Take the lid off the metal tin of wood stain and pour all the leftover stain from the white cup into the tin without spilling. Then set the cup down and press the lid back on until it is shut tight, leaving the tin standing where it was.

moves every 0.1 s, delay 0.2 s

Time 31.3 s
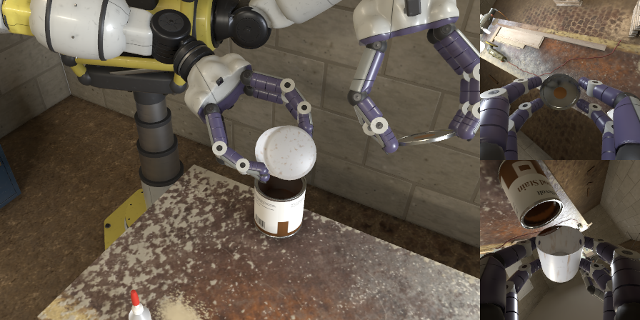C540 R523641422567539436574453548091t530442735i529558735m471558735r471444734e351587483 L575610394520581445405529508084t530555734i529445734m471447734r471555734e611563544

R500500499501501499500 Li503515497m503512498r503486498
R499500497505502498500 Li503515497m503512498r503486498
R498500494509503496500 Li503514498m503512498r503486498
R497499490515505494500e496510495 Li503514498m503512498r503486498
R496500487520507491500e495514493 Li503514498m503512498r503486498
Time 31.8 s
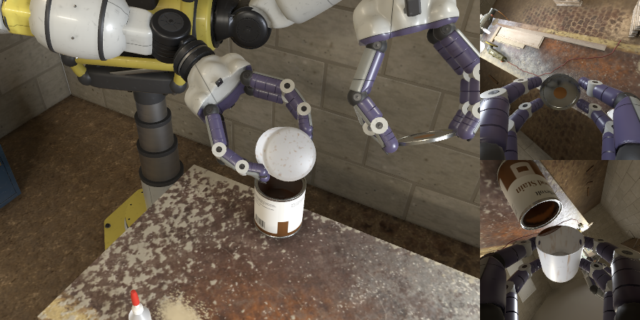C540 R522641421566541437574449544091t530442735i529558735m471558735r471444734e351588483 L575610394520581445405529508084t530555734i529445734m471447734r471555734e611563544

R495499484524509489500e495515493 Li503515498m503512498r503486498
R494499483527510488500 Li503515498m503512498r503486498
R493500482528510488500 Li503515498m503512498r503486498
R492501483527511488500 L499501500i503515497m503512498r503486498
R491503486526512488500 L494504503502500500500i503515497m503512498r503486498
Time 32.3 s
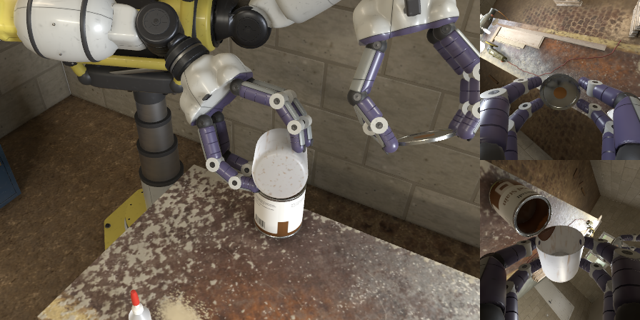C540 R520641414566554447565424504091t530442735i529558735m471558735r471444734e349595479 L575610394520581445405529508084t530555734i529445734m471447734r471555734e611563544

R490505488526513489500 L488507507504500501500i503515497m503512498r503486498
R488508487526514489500 L480512511506500502500i503514498m503512498r503486498
R488508487525514489500 L475518514509500504500i503514498m503512498r503486498
R488509485525513487500 L470521516511500504500i503514498m503512498r503486498
R488509480526513485500 L467522518512500504500i503514498m503512498r503486498
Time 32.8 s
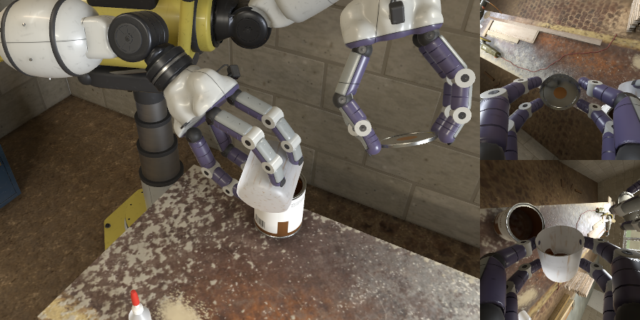C540 R514644407567563461543424450091t530442735i529558735m471558735r471444734e347607475 L569614398518585450404527510084t530555734i529445734m471447734r471555734e609561543

R488509476525511484500 L466522519512500504500i503515498m503512498r503486498
R489509474524510482500 L467523519512500505500i503515498m503512498r503486498
R490510474524510481500 L467524518512501506500i503515497m503512498r503486498
R491510473523511481500 L467523518513501506500i503515497m503512498r503486498
R492511471521514481500 L467522518513500505500i503515497m503512498r503486498
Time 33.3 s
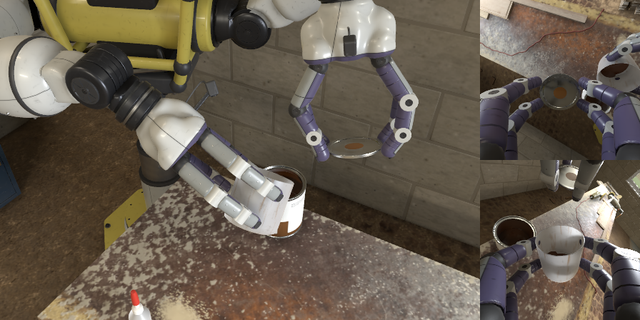C540 R509648398576559475512449415091t530442735i529558735m471558735r471444734e342624472 L553625408513593466403519514084t530555734i529445734m471447734r471555734e603556536

R493513470518518482500 L467522517512500505500i503514498m503512498r503486498
R495514473511519486500e482506499 L473520515510500505500i503514498m503512498r503486498
R499513479505518491500e484489500 L479516512508500504500i503514498m503512498r503486498
R500511483503518494500e489487501 L481513511507500504500i503514498m503512498r503486498
R500511484502517495500e498493500 L483513510507501503500i503515498m503512498r503486498
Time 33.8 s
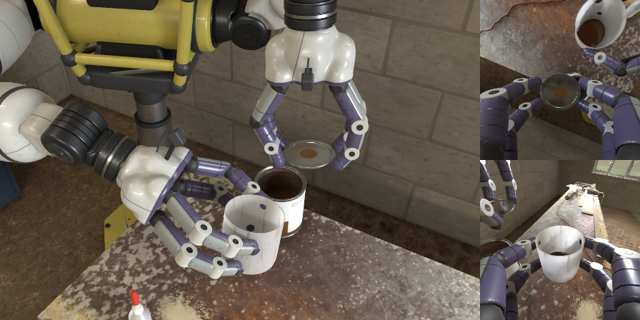C540 R505655380586541469471487405091t530442735i529558735m471558735r471444734e337640471 L534639418505599487402507517084t530555734i529445734m471447734r471555734e597553527

R501513486501516496500e502503500 L488514507506501503500i503515498m503512498r503486498
R503511487500515497500e508512500 L489513505504500502500i503515498m503512498r503486498
R503511488500515497500 L489512507504500502500i503515497m503512498r503486498
R503516485500516497500e516521501 L491511505503500502500i503515497m503512498r503486498
R503528483500518497500e524533502 L495512503502500502500i503515497m503512498r503486498
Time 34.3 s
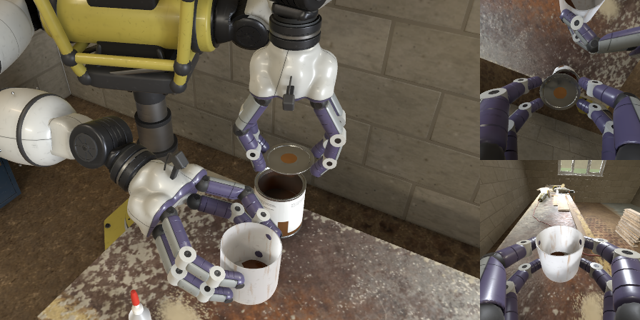C540 R505661371576536446443496418091t530442735i529558735m471558735r471444734e336640471 L526646423502600497402502517084t530555734i529445734m471447734r471555734e594553521

R505535484500517496500e528543504 L497511502i503514498m503512498r503486498
R503533490499512497500 L498507501i503514498m503512498r503486498
R501524496498506499500 Li503514498m503512498r503486498
R500517500 Li503514498m503512498r503486498
R502512501 Li503514498m503512498r503486498
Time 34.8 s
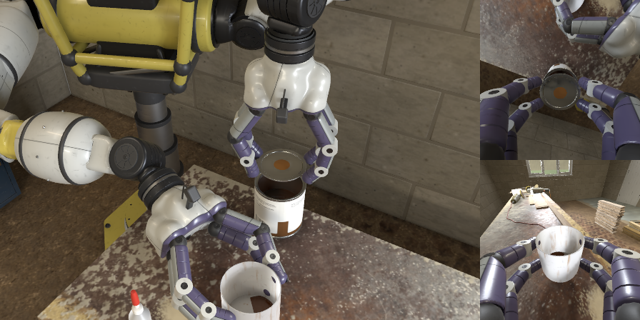C540 R505677362562534429424502435091t530442735i529558735m471558735r471444734e347656472 L524651425500600500402500517084t530555734i529445734m471447734r471555734e594554519

R501506501 Li503515498m503512498r503486498
Li503515497m503512498r503486497
Li503515497m503512498r503486498
Li503515497m503512498r503486498
Rt500506499i500490499m500490499r500509499 Li503514498m503512498r503486498
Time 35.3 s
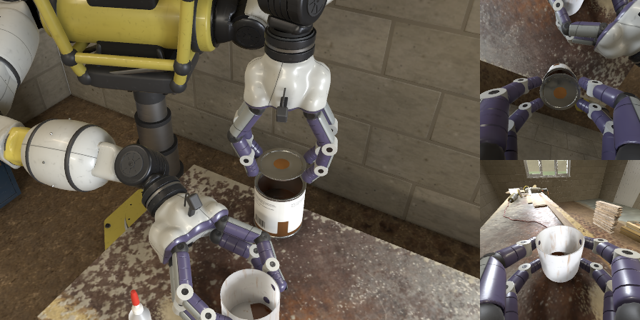C540 R505681362561533428424501436091t530442735i529558735m471558735r471444734e347661473 L524651425500600500402500517084t530555734i529445734m471447734r471555734e594555519

Rt500501500i500498500m500498500r500502500 Li503514498m503512498r503486498
Rt500498500i500502500m500502500r500498500 Li503514498m503512498r503486498
Rt500496500i500504500m500504500r500496500 Li503514498m503512498r503486498
Rt500494500i500506500m500506500r500492500 Li503514498m503512498r503486498
Rt500481500i500519500m500519500r500479500 Li503515497m503512498r503486497
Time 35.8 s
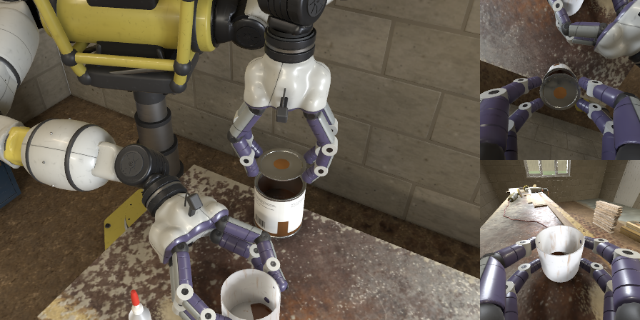C540 R505681362561533428424501436095t530440735i529560735m471560735r471442735e348661473 L524651425500600500402500517084t530555734i529445734m471447734r471555734e594555519

Rt500481500i500519500m500520500r500479500 Li503515497m503512498r503486498
Rt500487500m500515500r500485500 Li503515497m503512498r503486498
Ri500505500 Li503514498m503512498r503486498
Ri500501500m500501500 Li503514498m503512498r503486498
Li503514498m503512498r503486498
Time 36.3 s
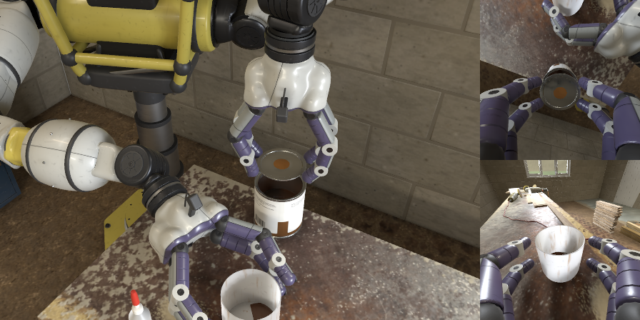C540 R505681362561533428424501436135t530420735i529580735m471580735r471420735e348661473 L524651425500600500402500517084t530555734i529445734m471447734r471555734e594555519

Li503514498m503512498r503486498
Li503514497m503512498r503486497
Li503514497m503512498r503486498
R499499501 Li503515497m503512498r503486498
R495497506 Li503515498m503512498r503486498
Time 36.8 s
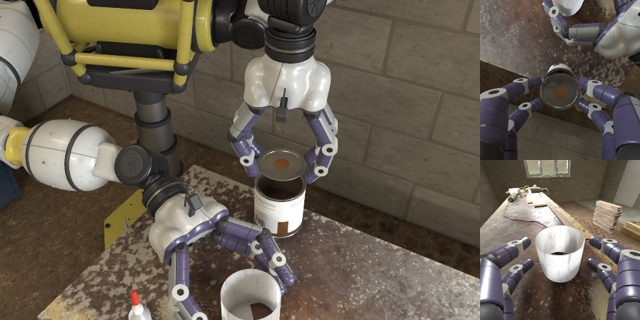C540 R505681362561533428424501436135t530420735i529580735m471580735r471420735e348661473 L524651425500600500402500517084t530555734i529445734m471447734r471555734e594555519

R490494512 L500502500i503514498m503512498r503486498
R483490519 L500508500i503514498m503512498r503486498
R479486524 L500514500i503515498m503512498r503486498
R477482527 L500518500i503515498m503512498r503486498
R477480527 L500518500i503515498m503512498r503486498
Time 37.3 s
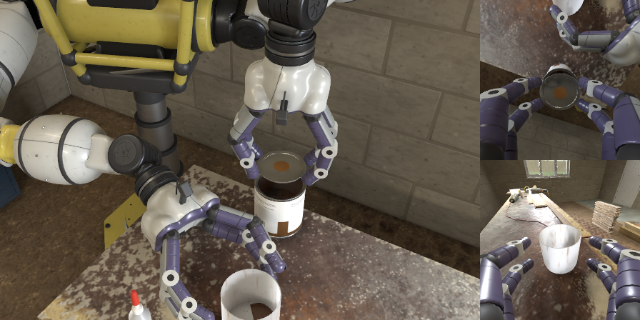C540 R501678368561533428423501436135t530420735i529580735m471580735r471420735e341662473 L524652425500600500402500517084t530555734i529445734m471447734r471555734e594555519

R479480525 L500515500i503515498m503512498r503486498
R483482521 L500510500i503515498m503512498r503486498
R488485515 L500507501i503515498m503512498r503486498
R493490509 L500505500i503515497m503512498r503486497
R497496503 Li503515497m503512498r503486498
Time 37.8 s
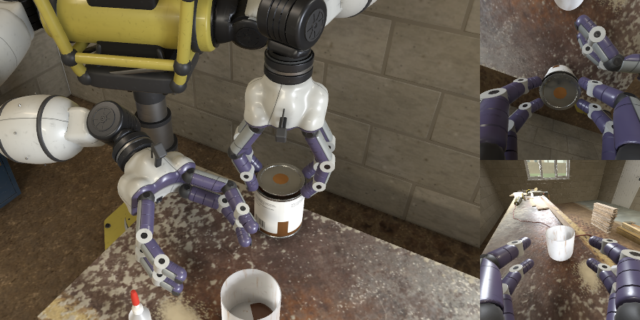C540 R489667383561533428423501436135t530420735i529580735m471580735r471420735e326660473 L524661425500600500402500517084t530555734i529445734m471447734r471555734e595557517

L500501500i503514497m503512498r503486498
Li503514498m503512498r503486498
R500500500 Li503514498m503512498r503486498
Li503514498m503512498r503486498
Li503514498m503512498r503486498
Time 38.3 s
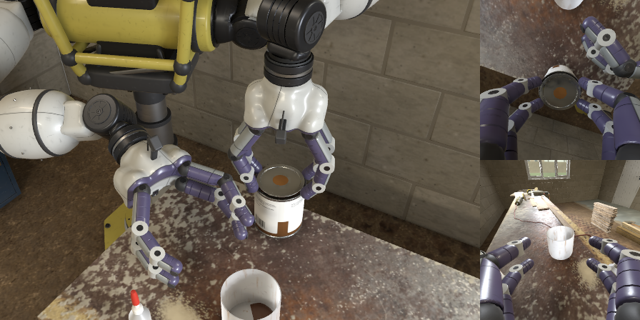C540 R488666384561533428424501436135t530420735i529580735m471580735r471420735e324659473 L524662425500600500402500517084t530555734i529445734m471447734r471555734e595557517

Lt499494499i502509499m502508499r502491499
Lt500499500i500502500m500502500r500498500
Lt500502500i500499500m500499500r500502500
Lt500504500i500497500m500497500r500504500
Li500497500m500497500
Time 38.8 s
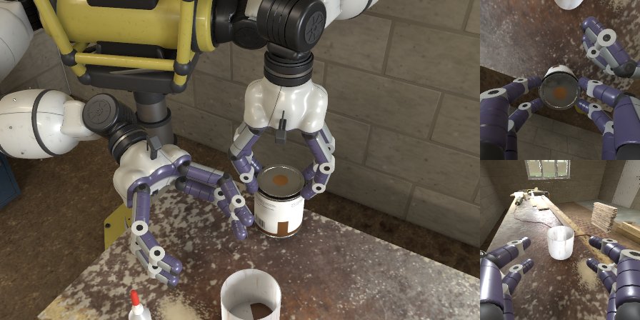C540 R487666384561533428424501436135t530420735i529580735m471580735r471420735e323658473 L524662425500600500402500517085t529555734i529445734m471446734r471555734e595557517

hold
L500498500m500498500
L500493500m500498500
L500487500
L500485500
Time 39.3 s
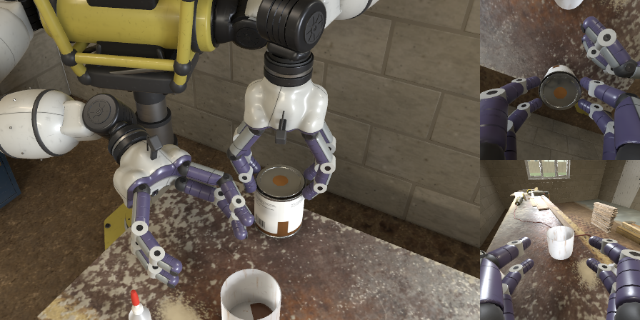C540 R487666384561533428424501436135t530420735i529580735m471580735r471420735e323658473 L524661425500600500402500517092t529559734i529442734m471443734r471559734e595557517

L500488500
L500494500
hold
hold
Lt500498500i500502500m500502500r500498500
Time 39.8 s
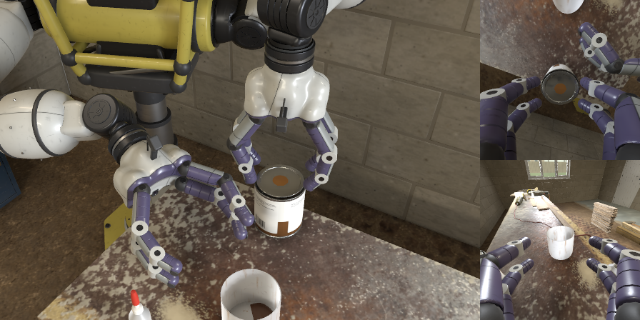C540 R487666384561533428424501436135t530420735i529580735m471580735r471420735e324658473 L524656425500600499402500517092t529559734i529442734m471442734r471559734e595556518

Lt500488500i500512500m500512500r500488500
hold
Lt500488500i500512500m500512500r500488500
Lt500489500i500511500m500512500r500489500
Lt500494500i500505500m500505500r500495500
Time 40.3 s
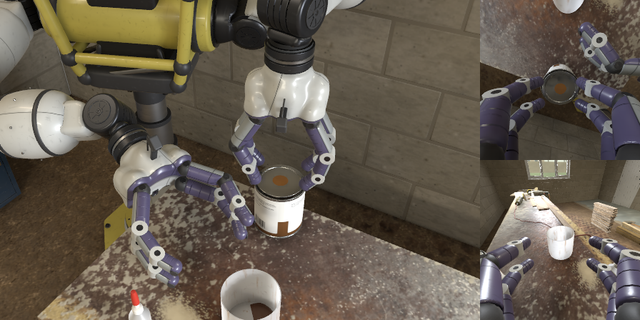C540 R487666384561533428424501436135t530420735i529580735m471580735r471420735e323658473 L524656425500600500402500517071t529548734i529452734m471451734r471549734e595556518

Li500504500m500504500r500496500
Lt500496500i500504500m500504500r500496500
hold
Li500504500r500496500
Li500503500m500503500
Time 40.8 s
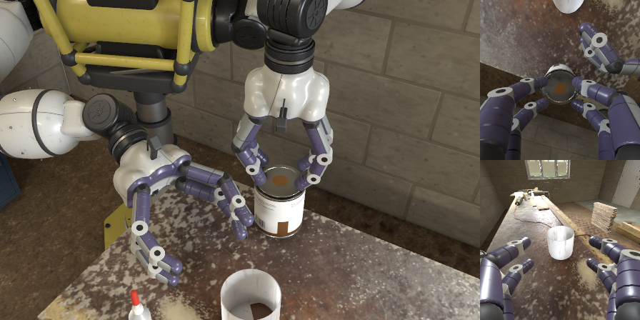C540 R487666384561533428424501436135t530420735i529580735m471580735r471420735e323658473 L524656425500600500402500517053t529539734i529460734m471461734r471540734e595556518

Li500500501m500501500r500500501
Lt500499500i500502500m500502500r500498500
L500501500t500500501i500500501m500499500r500499500
L500503500r500499500
L500504500t500501500m500499500
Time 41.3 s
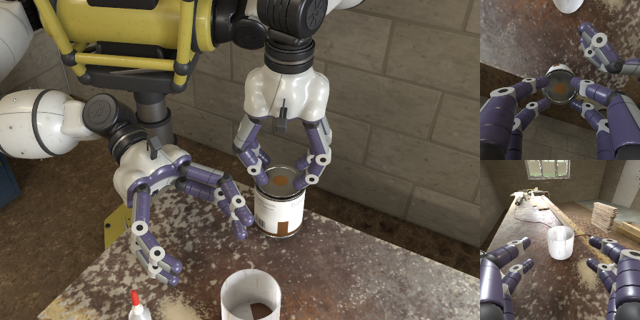C540 R487666384561533428424501436135t530420735i529580735m471580735r471420735e323658473 L524656425500600500402500517048t529536734i529463735m471464734r471538735e595556518

L500505500i500500499
L500506500i500500499
L500508500
L500510500
L500513500
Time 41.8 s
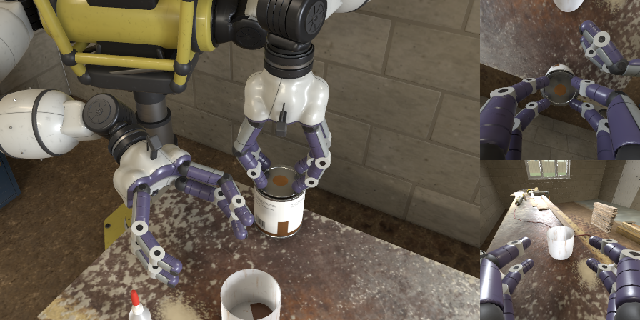C540 R487665384561533428424501436135t530420735i529580735m471580735r471420735e324658473 L524658425500600500402500517048t529537734i529463734m471463734r471537734e595556518

L500516500i500500501m500500501
L501518500t500498500i500503500m500503500r500497500
L501519500m500504500
hold
hold
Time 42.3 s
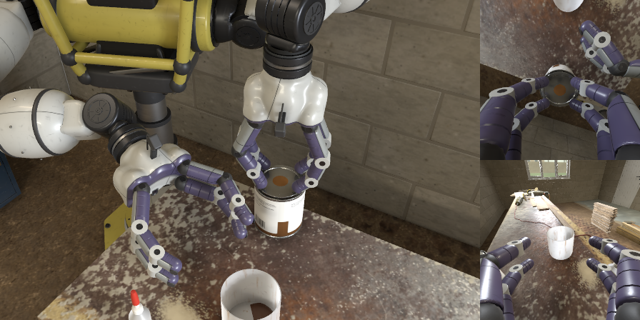C540 R487665384561533428424501436135t530420735i529580735m471580735r471420735e324658473 L523658425500600499402500517048t529536734i529462734m471462734r471536734e595556517

L501510499m500504500
L501501499t500501500i500502500m500502500r500499500
L501491500t500502500i500499500m500499500r500502500
L500480501t500504501i500496501m500496501r500505501
L499467504496500500500
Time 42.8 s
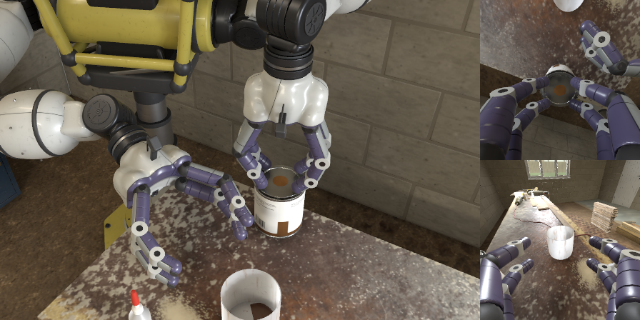C540 R487666384561533428424501436135t530420735i529580735m471580735r471420735e323659473 L524658425500600500402500517047t529536734i529464734m471464734r471535734e595556517

L499462507492500499500
L499468513487500498500t500501500i500499500
L499479517484500498500
L499487518483500498500
Re501496499 L499488518482500499500
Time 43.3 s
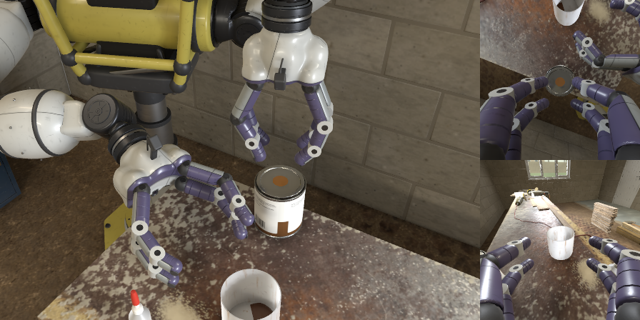C540 R487665384561533428424501435135t530420735i529580735m471580735r471420735e323658473 L523642428501599485402504517054t529540735i529460735m471460735r471539735e597553529

L498488518483500499500
L498489517484501499500
L498492512489501499500
R500501499 L499495508493500499500
L499497504497500500500
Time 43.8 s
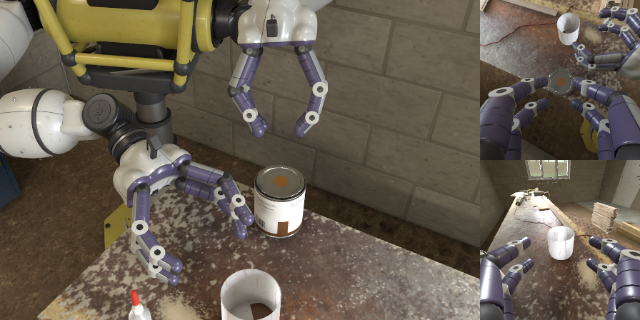C540 R487665384561533428424501435135t530420735i529580735m471580735r471420735e323658473 L523635436504589454402512515055t529540735i529460735m471460735r471540735e608557551

hold
hold
hold
hold
hold
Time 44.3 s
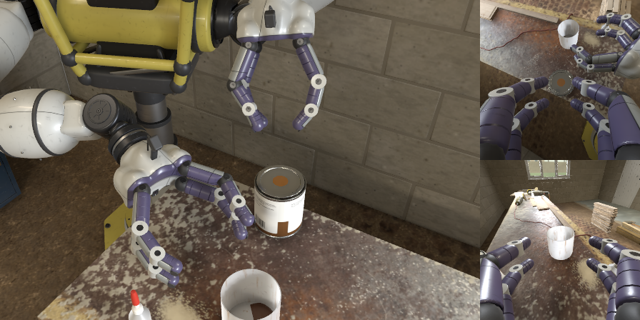C540 R488666384561533428424501436135t530420735i529580735m471580735r471420735e323658473 L522634438504586450402513514055t529540735i529460735m471460735r471540735e610559555

hold
hold
hold
hold
hold
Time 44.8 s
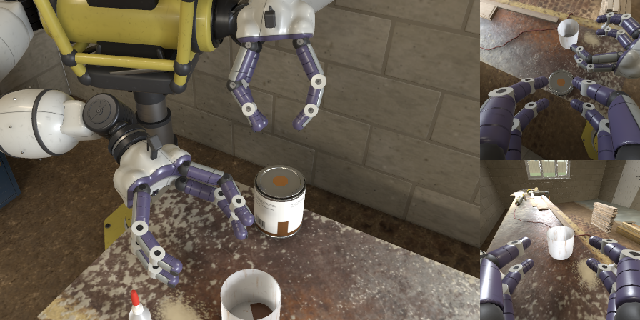C540 R488666384561533428424501436135t530420735i529580735m471580735r471420735e323658473 L522634438504587450402513514055t529540735i529460735m471460735r471540735e610559555

hold
hold
hold
hold
hold
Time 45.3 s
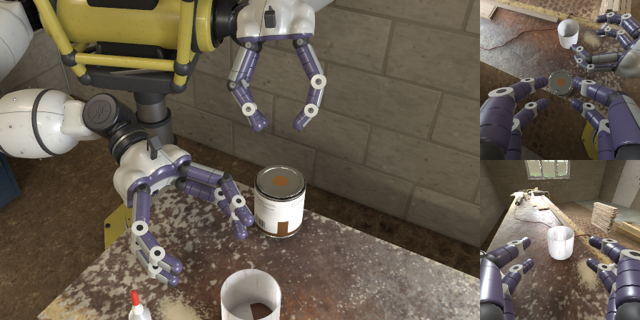C540 R488666384561533428424501436135t530420735i529580735m471580735r471420735e323658473 L522634438504587450402513514055t529540735i529460735m471460735r471540735e610559555

hold
hold
hold
hold
hold
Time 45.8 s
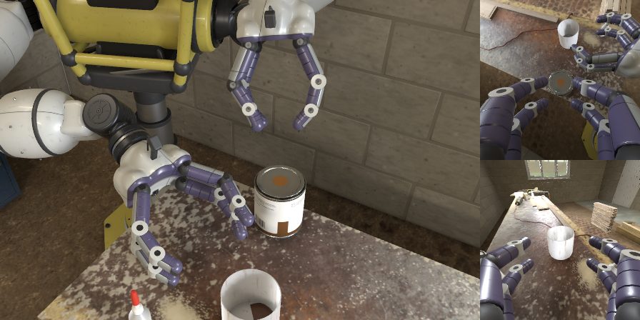C540 R488666384561533428424501436135t530420735i529580735m471580735r471420735e323658473 L522634438504587450402513514055t529540735i529460735m471460735r471540735e610559555

done
